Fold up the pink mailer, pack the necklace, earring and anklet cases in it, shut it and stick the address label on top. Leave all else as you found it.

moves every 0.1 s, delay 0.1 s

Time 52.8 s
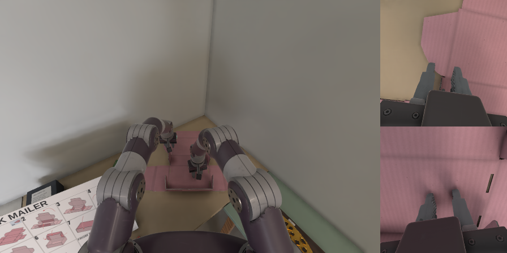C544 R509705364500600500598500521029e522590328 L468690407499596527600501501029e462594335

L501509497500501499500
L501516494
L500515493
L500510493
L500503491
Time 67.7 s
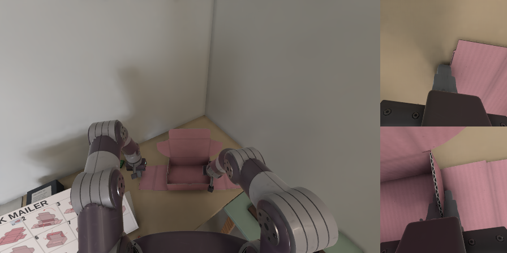C544 R528703371500588548600500499006e536592309 L429705365496600500600504502000e438587332

L505497500
L504493500
L505490500
R499508499 L506488501
L508485501
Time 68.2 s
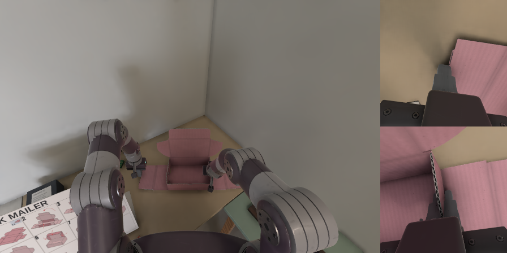C544 R528703371500588548600500499006e536592309 L429702365496600500600504502000e438585331

L510482501
L514481501
L517481501
L520484501
L522487501
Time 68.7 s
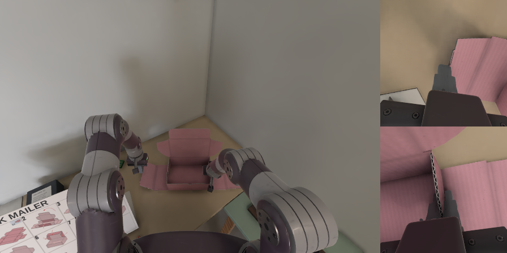C544 R528703371500588548600500499006e536592309 L433693365496600500600504502000e442577328

L524491501
L525496501
L527502501
L523507501
L503509501500500494500
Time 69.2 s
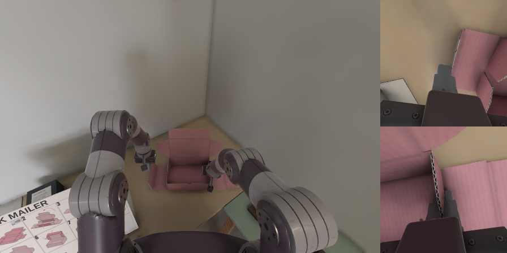C544 R528703371500587548600500499006e535592309 L445688365496600500600504502000e449573327

L481510501501500488500
L470511500501500488500
L469513499500500492500
L473516499500500494500
L480517500501500495500
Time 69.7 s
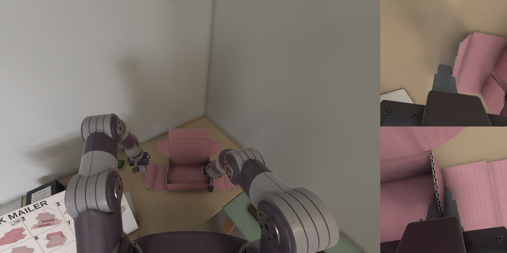C544 R528703371500587548600500499006e535592308 L436693365511599500599489502000e438579328

L489518500501500496500
L499518500500500495500
L513512500500500490500
L523506500500500484500
L526502500501499482500
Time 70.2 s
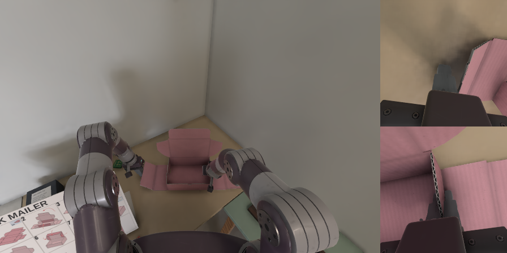C544 R528703370500587548600500499006e535592308 L433703365524597500597476502000e430589330

L525499501501499483500
L521497501501500485500
L516495501501500487500
L511490500502499492500
L508484500503498496500
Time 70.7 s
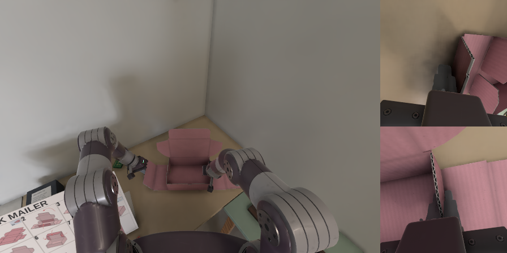C544 R528703371500587548600500499006e535592308 L444702365551586501586449501000e427594330

L508480499504498498500
L511478499504498499500
L514479500502498500500
L514481501501498500500
L509489501
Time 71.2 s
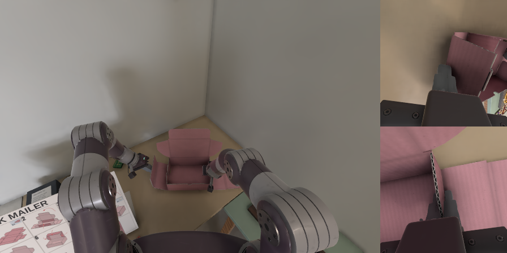C544 R528703371500587548600500500006e535592308 L450692365554584509584446501000e430584327

L504496500
hold
L501500500
L502500500500500500532
L508496501501500499500
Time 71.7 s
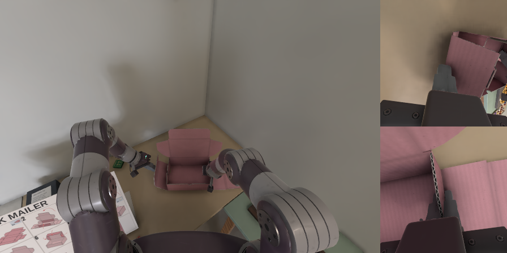C544 R528703371500587548600500499006e535592308 L452689365554584510584446502000e431582326

L515493502502500498500
L520493502501499498500
L522494502500500498500
L522495502500500498500
L522496501
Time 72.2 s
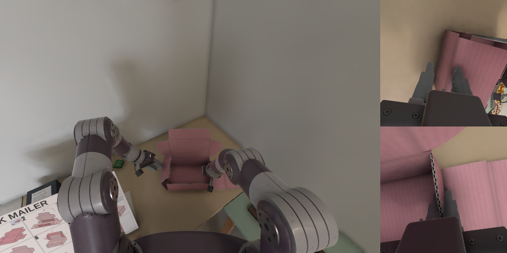C544 R528703371500587548600500499006e535592308 L460686366556582511582443501032e435579326

L520499500499500502500
L518502500498502505500
L516504500497502511500
L515507499496502518500
L511511499496502523500
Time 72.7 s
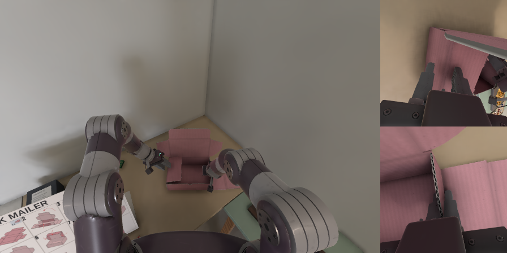C544 R528703371500587548600500499006e536592308 L470686366550586508587450501032e445577326

L506514499497501526500
L502516500499500528500
L500517501502500527500
L499516502509499517500
L499515502514499507500
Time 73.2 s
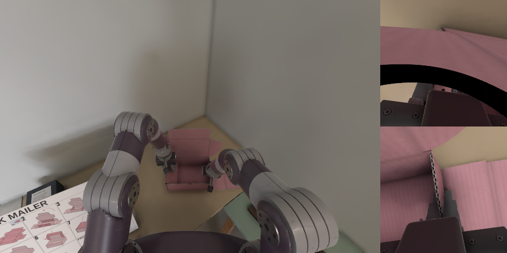C544 R527703371500587549600500499006e535592308 L472692366505600504600495501032e463576328

L498512501514500502500
L498509499512501500500
L498508499510500500500
L496509498510500501500
L495509498511500501500
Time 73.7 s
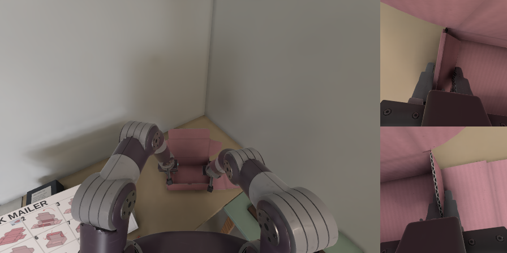C544 R527703371500587548600500499006e535592309 L472698367500596528600499502032e465581321

L495510497511500501500
L495509498508500501500
L495507498504500501500
hold
hold
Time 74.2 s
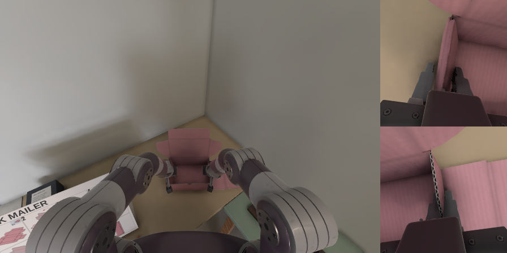C544 R527703371500587548600500499006e535592309 L471701366500590543600499501032e462593302

hold
L496505499
L496505499501500501468
hold
L496504499
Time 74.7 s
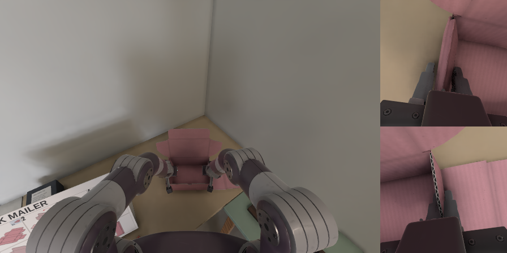C544 R527703371500587549600500500006e535592309 L471701366499590543600500502022e462593303

hold
hold
hold
hold
hold
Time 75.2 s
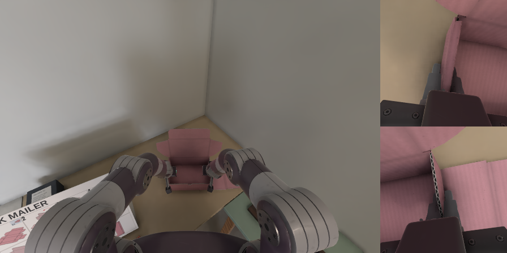C544 R528703371500587549600500500006e535592308 L470701366499590543600500502013e462593302

hold
hold
L500504499500501500508
L500505499
L500508499
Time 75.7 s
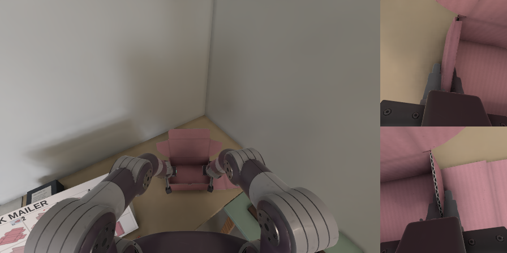C544 R528703371500587549600500500006e535592308 L470701366499590544600500502013e462593302

L500510499
L500512499
L500514499500500500508
hold
L500512500
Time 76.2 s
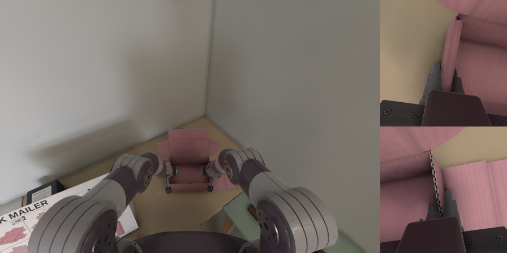C544 R527703371500587549600500500006e535593309 L470702366499590543600500502014e462593304

hold
hold
hold
R500508499500500500517
R500504499
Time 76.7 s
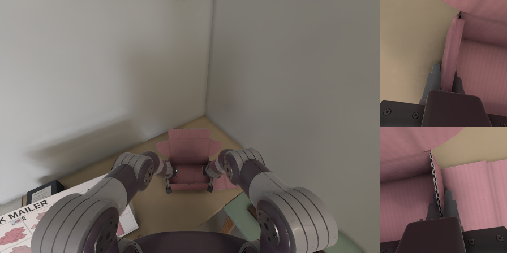C544 R527703371500587549600500500006e535592309 L470703366499591542600500502014e462593305

R502499499
R504492498500499500500
R505483498499498499500
R503474497496499496500
R501469498493500493500
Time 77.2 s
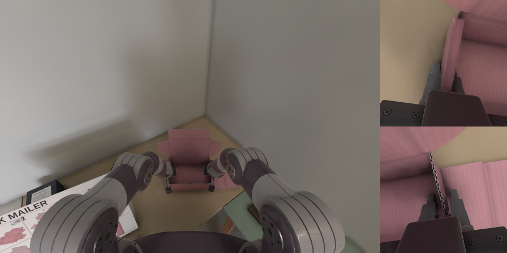C544 R528699370500588548600500501023e536588308 L470703366499591542600500502014e462593305

R500473497491500493500
R500479497491501494500
R500483498491501495500
R501485498491501495500
R503487498490501496500
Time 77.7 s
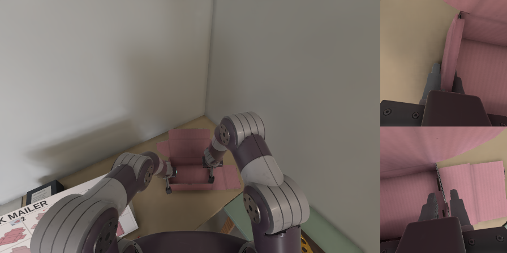C544 R529685368510593535599489501023e530568320 L470703365500591542600500502014e462592304

R505489497489501498500
R505489497488502499500
R513491498489502501500
R530497499491501504500
R545502500493500505500
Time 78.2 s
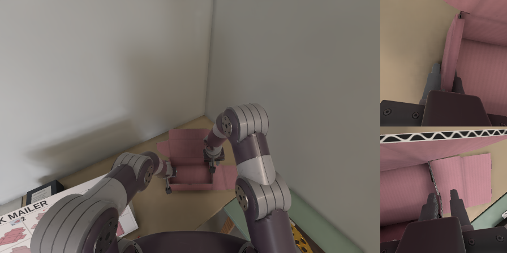C544 R533679367513598515599486501023e533564321 L470703365500591542600499502014e462592304

R550503501494500505500
R548507501495500505500
R545514501496500503500
R543522500496500501500
R541528501
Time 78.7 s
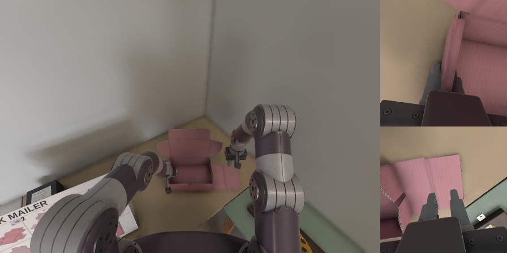C544 R558683367503600504600497502023e552568325 L470703365500591542600500501014e462592304

R536532501499500499500
R526533500499500499500
R516529500499500499500
R506524501
R500519500
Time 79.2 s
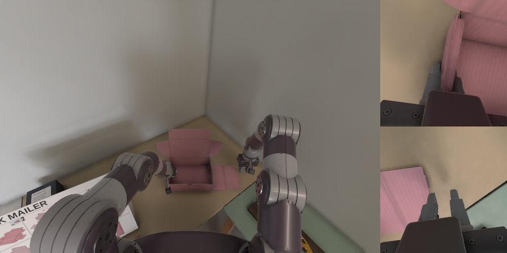C544 R575699367502600500600498501023e564582331 L470703365500591542600500501014e462592304

R499514500
R499508500
R499503500
hold
hold
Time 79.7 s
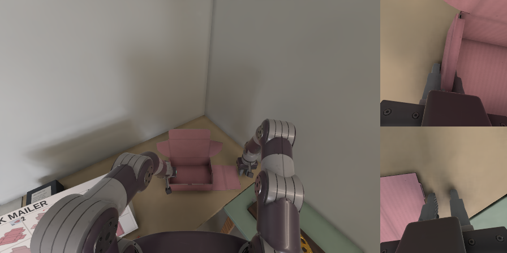C544 R576706367503600500600497501023e565588333 L470703365500591542600500501014e462593304

R499502500500500500477 L501509501502500500490
R498502499 L503508501e502512494
R490501497 Le502512494
R483500495500501500500
R484500496 L501508501503499500500
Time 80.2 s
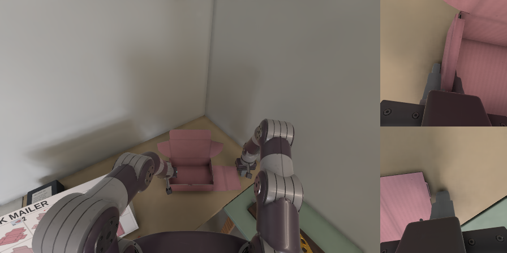C544 R573706366503600500600497501000e564588333 L471703365500591542600500500013e463593304

R490500498
R492500499
R492500499
R492497499
R492494499
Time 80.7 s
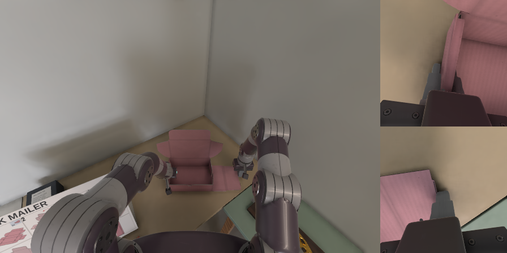C544 R570706366505600501600495499000e560587333 L470703365500591542600500501013e462593304

R492491498
R492488498
R490486498
R489484498
R485482498
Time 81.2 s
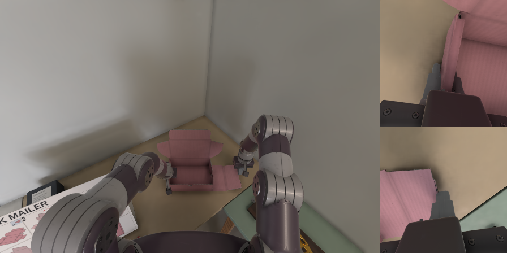C544 R569700366505600501600495500000e560582332 L471703365500591542600500501013e462593304

R482482498
R479485498
R477489498
R475493498
R475497499
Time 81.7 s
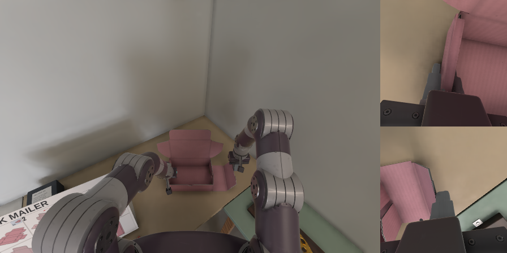C544 R560690366504600501600496500000e554574328 L471703365500591542600500501013e462593305

R475500499
R478504499
R498506500499500506500
R520508501499500511500
R532511501500500511500
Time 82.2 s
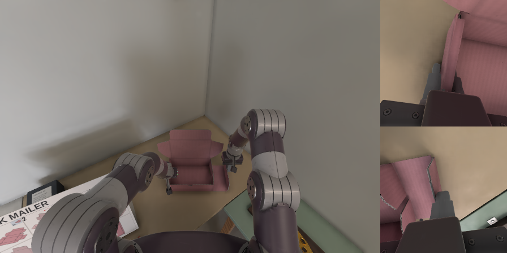C544 R554691365498600500600502500000e550574329 L472703365500591542600500501013e463593304

R533513501500500509500
R527516501500500506500
R520518500500500505500
R511519500500500504500
R501518500500500505500
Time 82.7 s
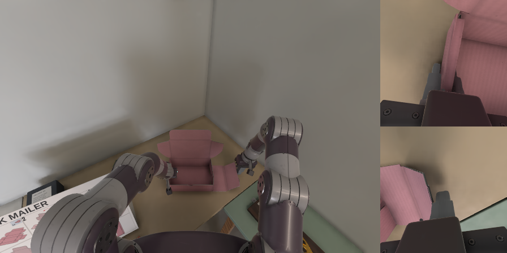C544 R568700365483599499599517500000e566583331 L471703365500591542600500500013e462593304

R488512500500500510500
R478506500501500516500
R474502500501500518500
R475500500500501517500
R479498500500500515500
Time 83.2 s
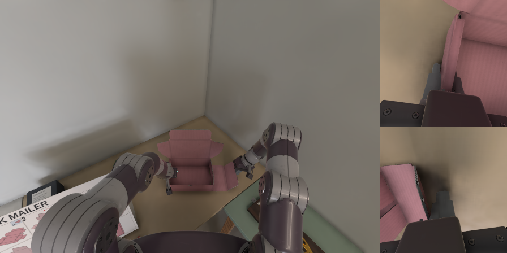C544 R559705365460592499592540500000e570591332 L471703365500591542600500501013e462593304

R484495500501500513500 L500508503
R489489500502501508500
R493484500503502504500
R492481500503503502500
R489479499503502501500
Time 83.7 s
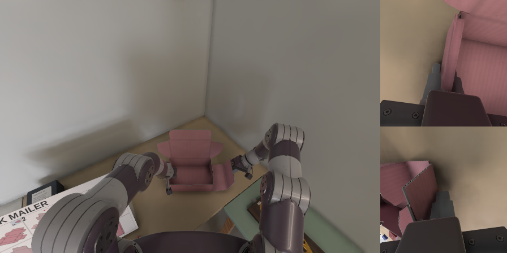C544 R552699365446584504584554500000e572591332 L471703365500591542600500501013e462593304

R486479499503501500500
R486481500502501500500
R490489500
hold
R499500500
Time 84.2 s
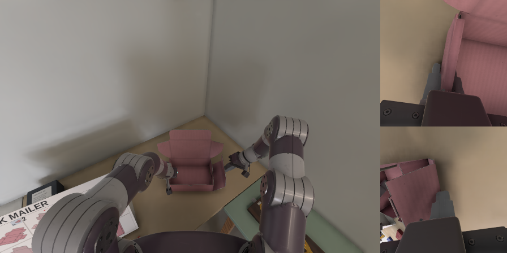C544 R547691365446584509584554500000e568581329 L471703365500591542600500500013e463593304

hold
hold
hold
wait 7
R494497499501501501532
R488493497501502502500
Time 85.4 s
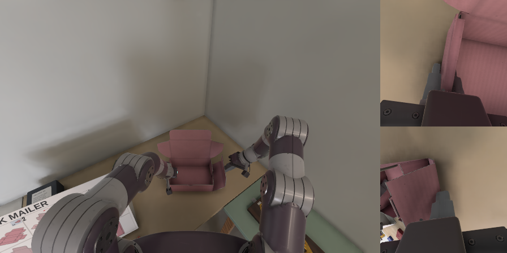C544 R547691365446584508584554500000e568581329 L471703365500591542600500500013e462593304

R482493497501501503500
R479494499
R478495499500500501500
R478496499
R480499500499499498500
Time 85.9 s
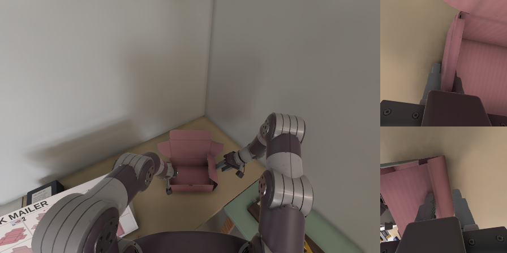C544 R538687365443582511582557500032e563578328 L471703365500591542600500500013e462593304

R482502500498498495500
R484504500496498489500
R484508500496498483500
R487512500497499477500
R493513500498499474500
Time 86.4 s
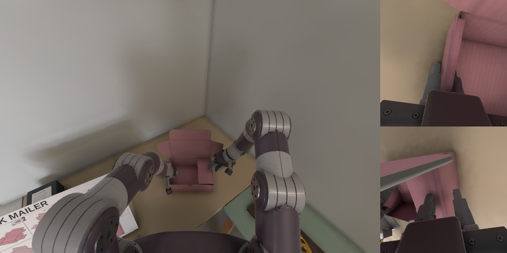C544 R528688365457590506590543500032e551574329 L471703365500591542600500500013e462593305

R497516500500500472500
R499517502503500474500
R500517503509500484500
R502515503514501494500
R503512500515500498500
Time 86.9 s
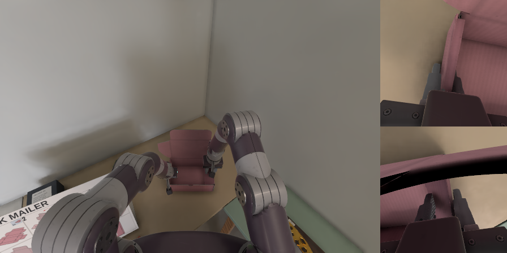C544 R527696364499600509600501500032e534576329 L472703365500591542600500500013e463593304

R502509500513500500500
R502510499514500501500
R503513497514500501500
R505514495515500500500
R505512495512500499500
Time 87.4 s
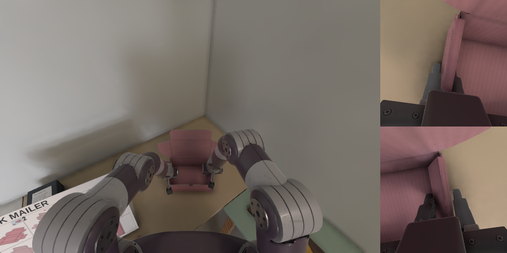C544 R528700366499594533600501500032e535585314 L472703365500591542600500500013e463593305

R505510496506500499500
R504507498
hold
R504507498
hold
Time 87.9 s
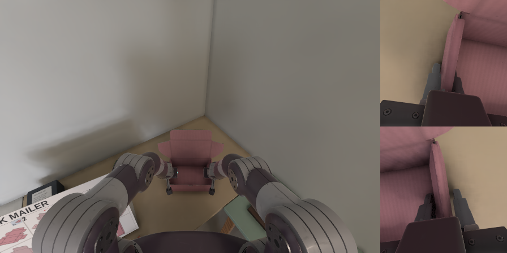C544 R528702365500590543600501500032e537593302 L472703365500591542600500500013e463593305

hold
R505506498501500500468
hold
R506505498
hold
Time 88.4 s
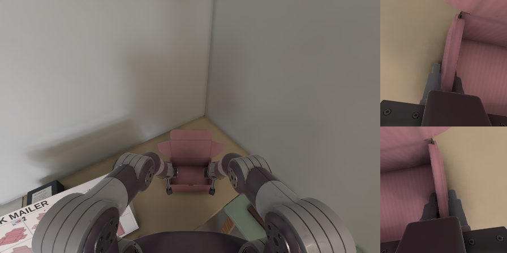C544 R529702365500590543600500499015e537592303 L472703365500591542600500500013e463593305

R502505498
hold
hold
R501505498500499500500
hold
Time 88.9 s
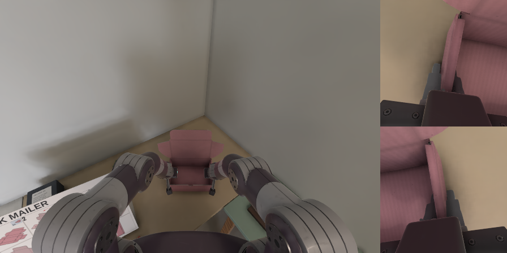C544 R529702365501590544600500499012e537593302 L472703365500591542600500500013e463593305

hold
hold
hold
hold
hold
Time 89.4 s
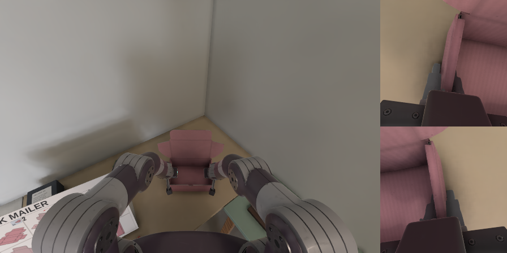C544 R529702365501590544600499498012e537593302 L472703365500591542600500500013e463593305

R501506498500499501508
R501507498
R501509498
R502511498
R502514498
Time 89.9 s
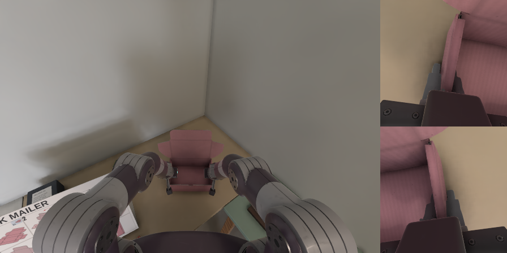C544 R529703365501590544600500499013e537593302 L472703365500591542600500500013e463593305

R502516498
R501515498500499500508
hold
hold
R501512499
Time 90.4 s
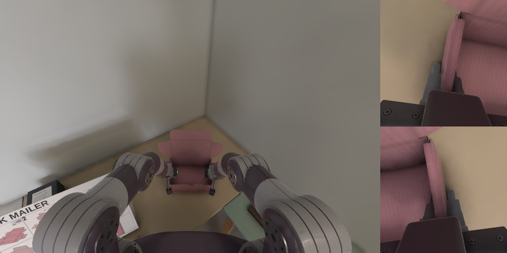C544 R530704365501591542600500498014e537593304 L472703365500591542600500500013e463593305

hold
hold
hold
R501512500502499500518 L499508503502498500519
hold
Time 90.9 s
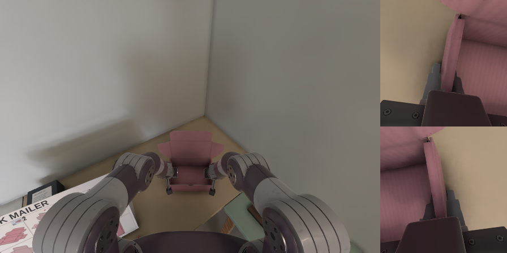C544 R530704365501591542600500499014e537592305 L472703365500591542600500500013e463593305

hold
hold
R501510500 L499507503
R501504500501500500500 L500502502501500501500
R501498499500500500500 L501497501500501501500
R500493500 L500493502
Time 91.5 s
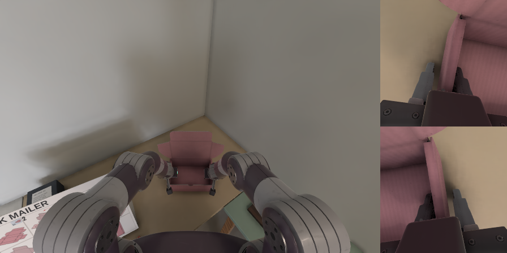C544 R530704364500591541600500499032e537591305 L472703365500591541600499501032e463592305

R500491502 L500492501
L499494499
R501498499
hold
L500500500
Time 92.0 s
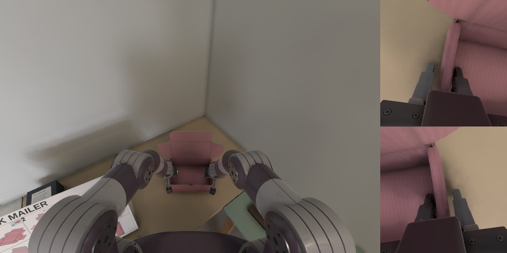C544 R530701364500591542600500499032e537589303 L472701364500591541600500500032e463590304

hold
hold
R500500498
hold
L500500499
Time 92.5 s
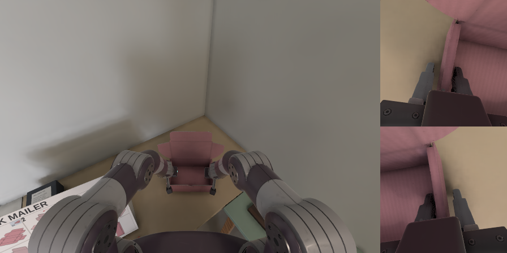C544 R530701363500591542600500499032e537589303 L472701364500591542600500500032e463590304

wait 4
Le498503496
hold
R499499499
L500499499
hold
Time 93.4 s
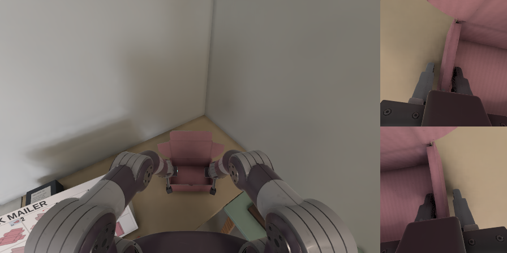C544 R529700363500591542600500499032e537588303 L472700364500591542600500500032e463590302

hold
hold
R501499500
R500491500499501500500e501496495 L500492499499500500500e499494500
R500475499495501500500 L500479499497500500500
R499463499492500500500 L500469499495500500500
